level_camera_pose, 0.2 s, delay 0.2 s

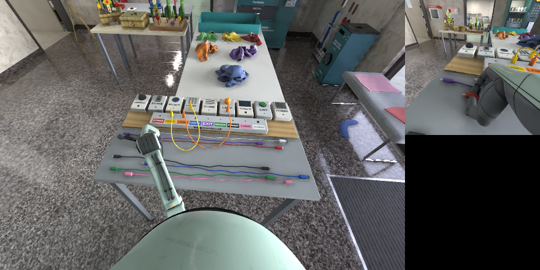R -305 678 512, -52 85 11, 19 -1 98, 1, tips 23 40 128, 24 69 130, 8 52 84, -14 49 76. Base. Camera 678, 0 77 63, 100 0 0
R424670378448585511519499598001t500500500i500500500m500500500r500500500 B500500500

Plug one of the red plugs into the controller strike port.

R425668378449585511519499598000t501514494i502487494m500500495r500501496
